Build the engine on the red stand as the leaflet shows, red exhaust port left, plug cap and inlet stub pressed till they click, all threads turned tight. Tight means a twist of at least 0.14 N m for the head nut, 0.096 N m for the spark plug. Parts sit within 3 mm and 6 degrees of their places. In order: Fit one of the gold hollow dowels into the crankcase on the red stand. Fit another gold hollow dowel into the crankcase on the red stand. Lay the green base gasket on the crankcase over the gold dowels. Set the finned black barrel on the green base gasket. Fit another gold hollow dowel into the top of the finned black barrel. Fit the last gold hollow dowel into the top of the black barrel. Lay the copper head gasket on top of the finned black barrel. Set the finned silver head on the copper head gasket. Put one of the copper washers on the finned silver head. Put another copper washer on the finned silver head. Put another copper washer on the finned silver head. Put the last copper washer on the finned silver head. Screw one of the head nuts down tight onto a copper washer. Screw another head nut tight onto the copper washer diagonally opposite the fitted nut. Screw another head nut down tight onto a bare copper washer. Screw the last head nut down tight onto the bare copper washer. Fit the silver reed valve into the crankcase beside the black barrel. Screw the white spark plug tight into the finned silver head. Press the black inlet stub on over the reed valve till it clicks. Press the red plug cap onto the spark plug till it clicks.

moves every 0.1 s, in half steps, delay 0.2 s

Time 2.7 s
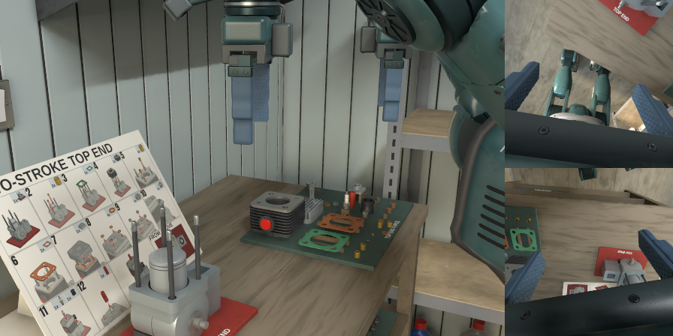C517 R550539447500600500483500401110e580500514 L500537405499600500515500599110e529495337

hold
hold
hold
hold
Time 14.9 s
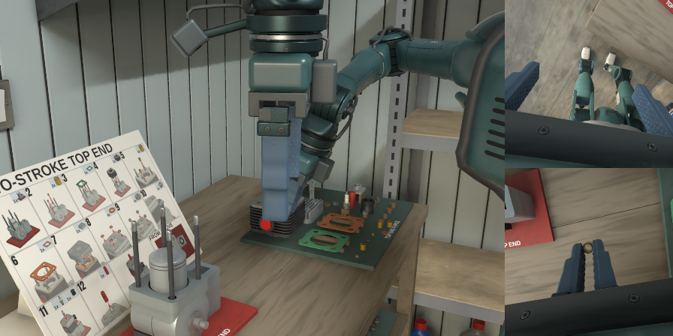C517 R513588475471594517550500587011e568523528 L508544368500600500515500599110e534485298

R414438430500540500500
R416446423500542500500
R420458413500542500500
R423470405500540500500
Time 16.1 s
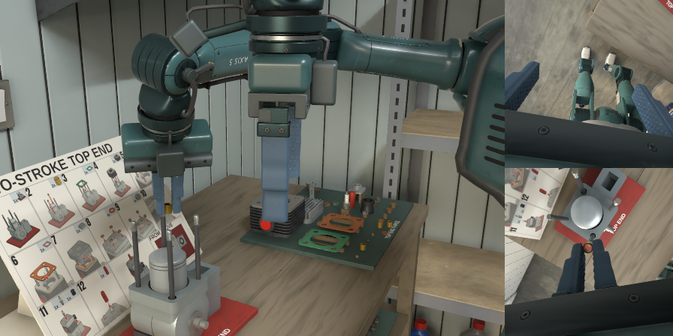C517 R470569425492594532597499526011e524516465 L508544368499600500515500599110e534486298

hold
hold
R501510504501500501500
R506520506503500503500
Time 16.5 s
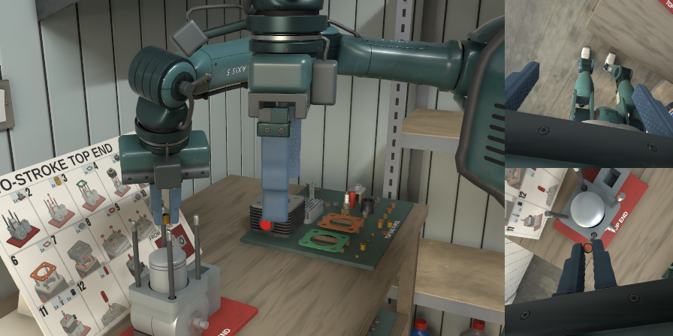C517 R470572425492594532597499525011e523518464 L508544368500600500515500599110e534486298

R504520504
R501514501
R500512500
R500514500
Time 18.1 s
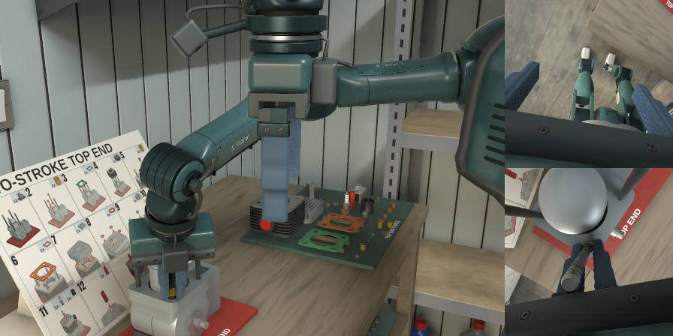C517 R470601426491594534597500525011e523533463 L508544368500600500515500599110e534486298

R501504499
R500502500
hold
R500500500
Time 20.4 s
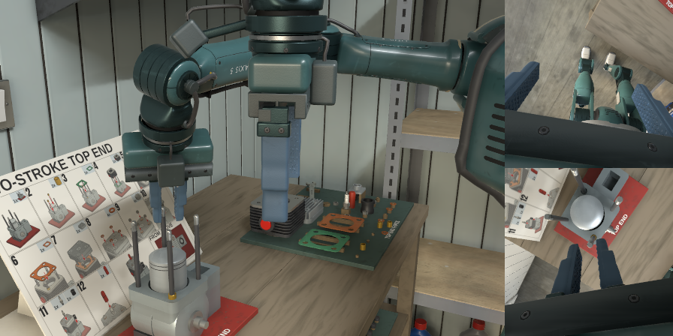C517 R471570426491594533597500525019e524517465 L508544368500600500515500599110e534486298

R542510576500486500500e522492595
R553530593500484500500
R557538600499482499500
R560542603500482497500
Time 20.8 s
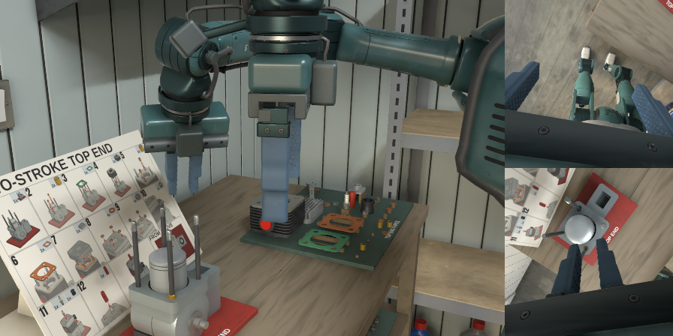C517 R475564434489594533596501529019e527513478 L508544368500600500515500599110e534486298

R560542603501482499500
R561542605500482500500
R563542603500480500500
R567542599501480499500e593514586
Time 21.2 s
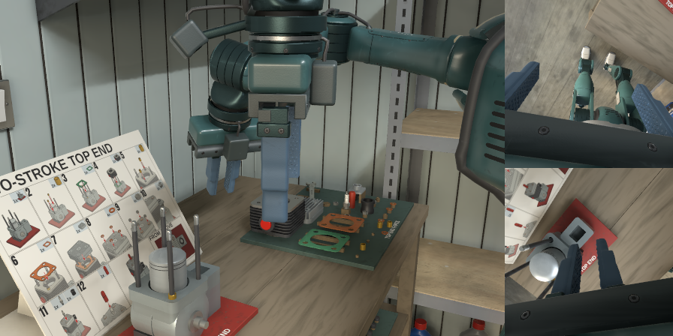C517 R488573458485594531590500543019e538516503 L508544368500600500515500599110e534486298

R573544594501482499503
R578542588500482500500
R584544583499482499500
R589546576500482500500
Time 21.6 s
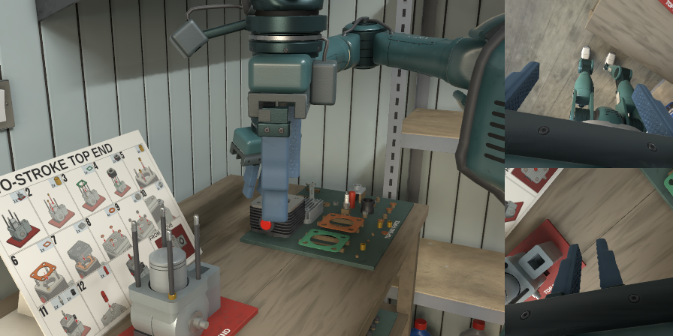C517 R503582479481594529583500556021e558520522 L508544368500600500515500599110e534486298

R592548570501482499500
R597548565501482499500
R600546559500482500500
R603546553500482500500
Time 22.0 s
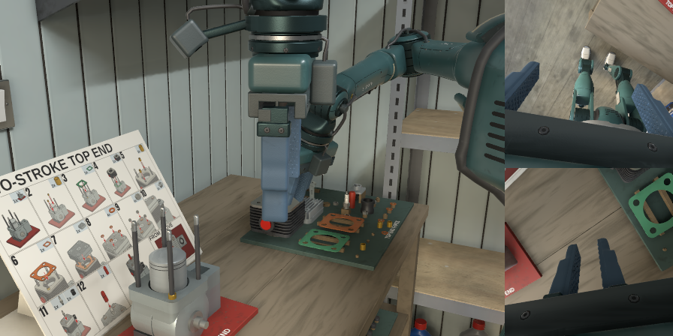C517 R522592496477594526575500567022e586525533 L508544368500600500515500599110e534486298

R605546552500482500500
R601546551500482500500e644492462
R594544546501484501500e626488458
R574548534500488500500e583488465
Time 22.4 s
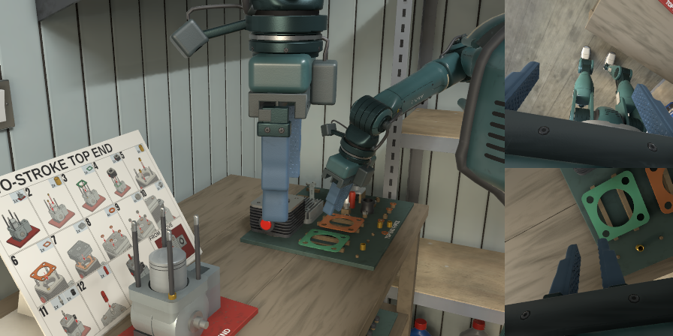C517 R544603508474594522565500576022e618527533 L508544368500600500515500599110e534486298

R552552525500492500500e542492480
R528548515
R511536506
R500520500
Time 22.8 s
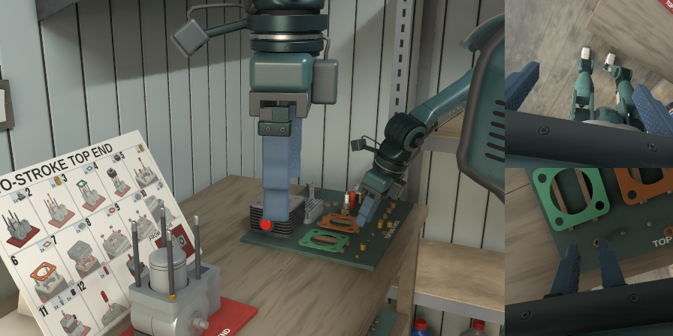C517 R559612515472594520557500582022e637525526 L508544368499600500515500599110e534486298

hold
hold
hold
R500514500
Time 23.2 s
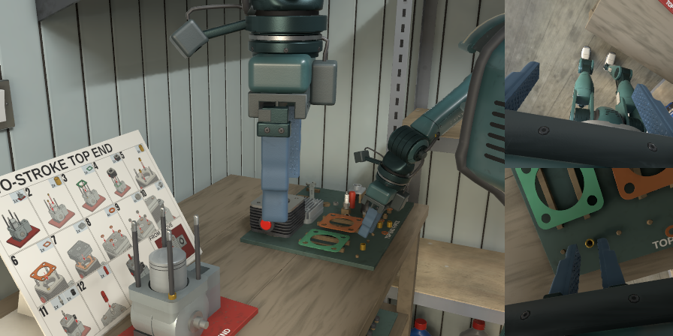C517 R561618516472594520556499583022e636525526 L508544368500600500515500599110e534486298

R500528500
R499534499e466500516
R500530500e463498516
R501524499e470498512
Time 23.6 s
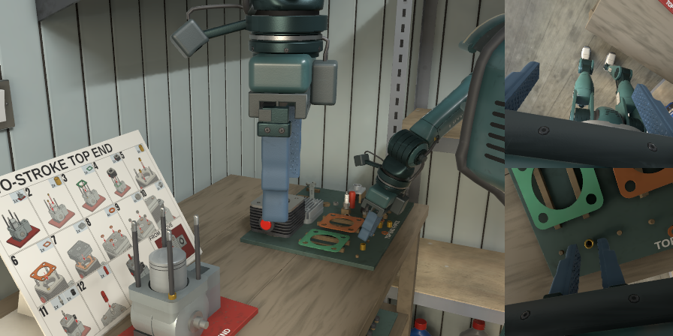C517 R561620516472594520557499582022e633526527 L508544368500600500515500599110e534486298

R501520499
hold
hold
hold
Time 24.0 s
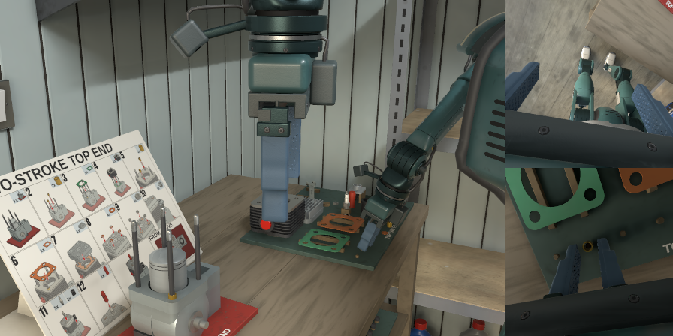C517 R561627516472594520557499582022e627525530 L508544368500600500515500599110e534485298

R500500500501500499495
hold
hold
R500500500499500501495
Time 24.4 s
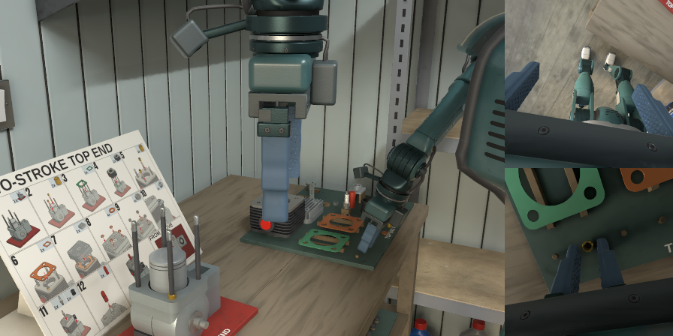C517 R561627516473594521557498582017e626526530 L508544368500600500515500599110e534485298

hold
R500500500500500500497
hold
R500500500500500500497
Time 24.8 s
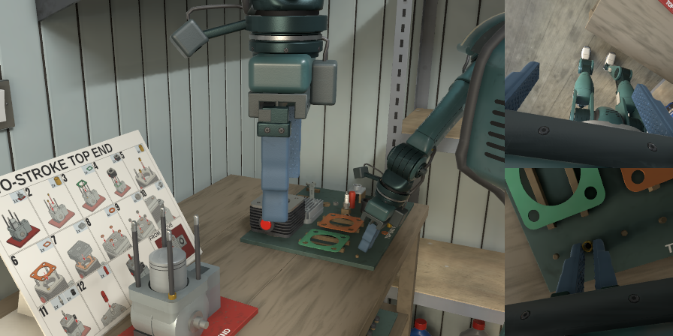C517 R561627516472594520557499582012e627526530 L508544368500600500515500599110e534485298

R500500500500500500497
R500500500500500500497
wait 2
R500484500
R496466498500498500500
R482460490500488500500
R464464476500474500500
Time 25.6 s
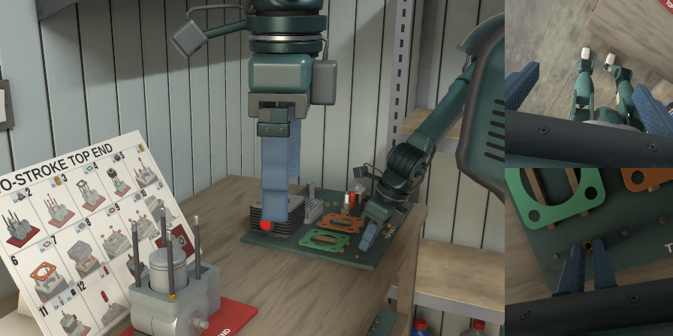C517 R561626516472594520556499583011e627525530 L508544368500600500515500599110e534485298

R443464460500460500500
R426460452500450500500
R415456443500440500500
R408452436500434500500
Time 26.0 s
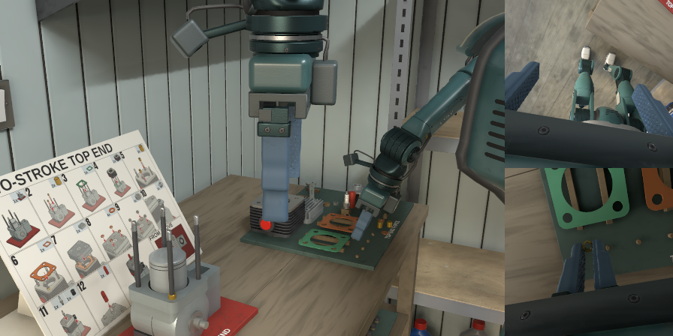C517 R554618511469594515541499591011e627524530 L508544368500600500515500599110e534485298

R405450435500432500500
R405450435501432501500
R407450437501432501500
R408450436500432500500
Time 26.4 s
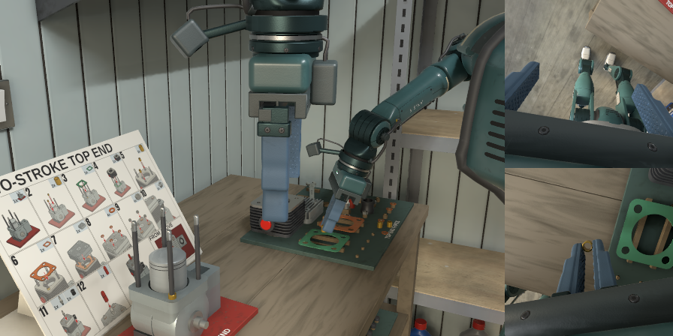C517 R537609500467594502503499600011e612527534 L508544368499600500515500599110e534485298

R408450436499434501500
R408450436499434501500e391490487
R410450437501432501500e387484477
R411450438501432501500e386484468
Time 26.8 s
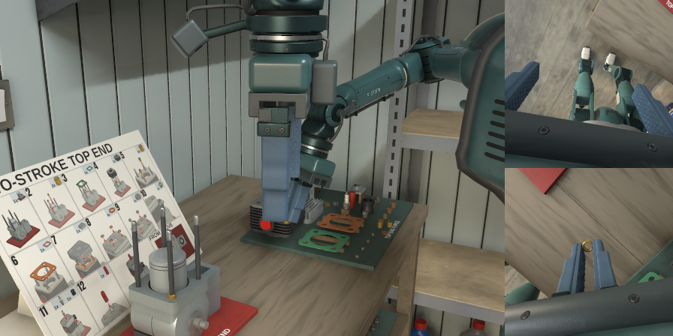C517 R517598486470594486454499589011e591528534 L508544368499600500515500599110e534485298

R411452438500432500500
R411450438500432500500
R411450438500432503500
R410452440500434503500
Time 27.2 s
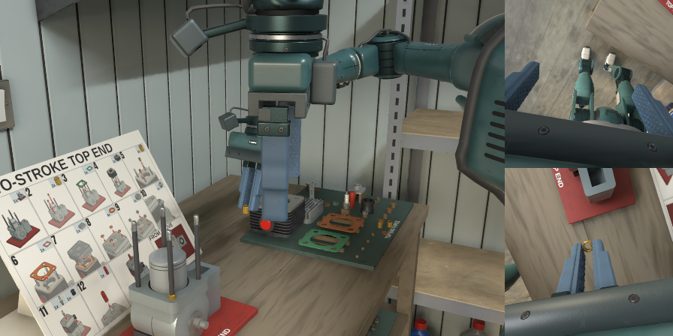C517 R495586471483594472414500551011e567525527 L508544368499600500515500599110e534485298

R412454443501436501500
R419456447501440501500
R430468456501448501500
R443482466501460501500
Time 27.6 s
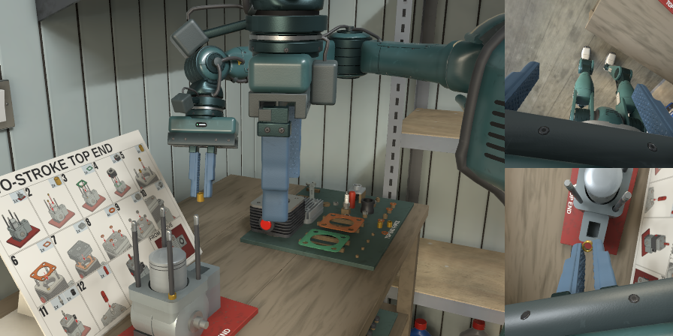C517 R477576458498594467400500505011e544523511 L508544368499600500515500599110e534485298

R464504479500478503500
R485520493
R496520501
hold
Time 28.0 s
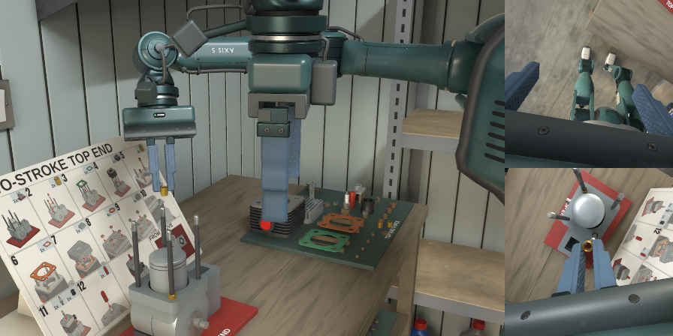C517 R465571450508594468403500475011e531522492 L508544368500600500515500599110e534485298

hold
hold
R500504500500500500500
R500508500
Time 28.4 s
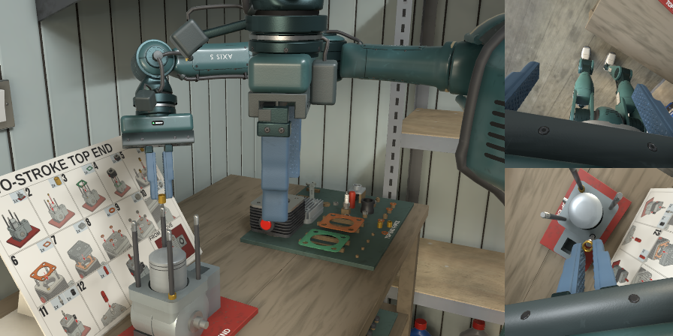C517 R464574450508594468403499475011e531523492 L508544368500600500515500599110e534485298

R500512500
R500510500
R500512500
R501516501
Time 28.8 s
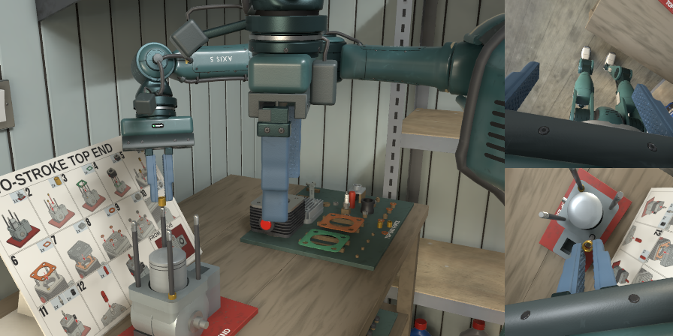C517 R464575450508594468403499475011e531524492 L508544368500600500515500599110e534485298

R500528500
R500540500
R500554500
R500564500
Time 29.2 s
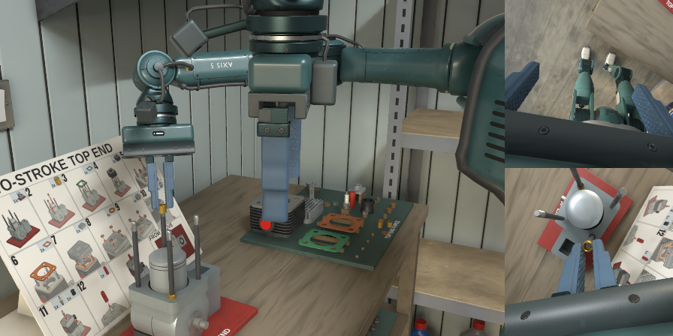C517 R465578450508594468403499475011e531526492 L508544368500600500515500599110e534485298

R500570500
R500566500
R500554500
R500542500500500500500
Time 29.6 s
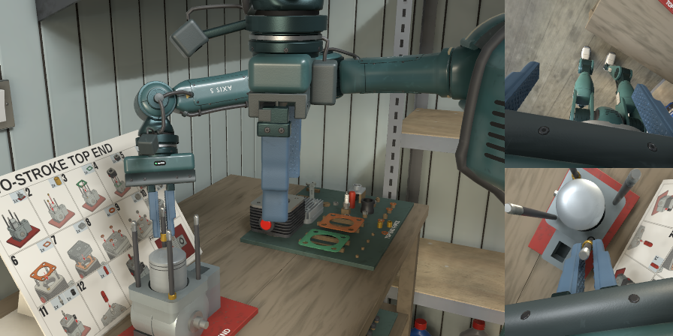C517 R464592450508594468403500475011e531532491 L508544368500600500515500599110e534485298

R500526500
R500514500
R500510500
R499510501
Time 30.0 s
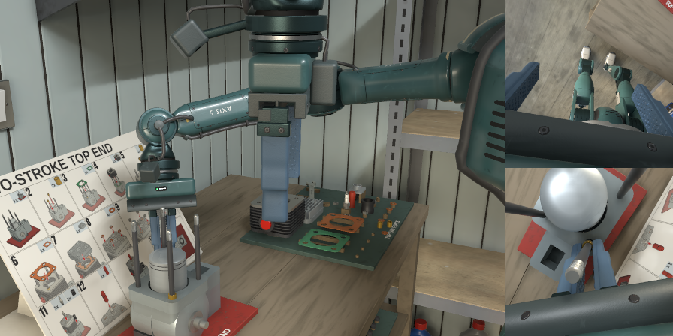C517 R464601450508594468403500475011e531537489 L508544368500600500515500599110e534485298

hold
R500500500
hold
hold
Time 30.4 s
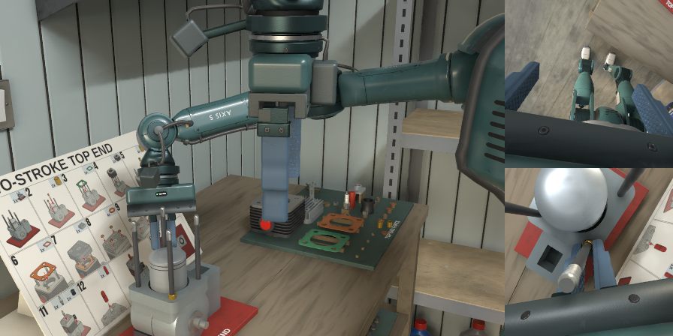C517 R464603450508594468403500475011e531538489 L508544368500600500515500599110e534485298

R500500500500500500508
hold
hold
hold
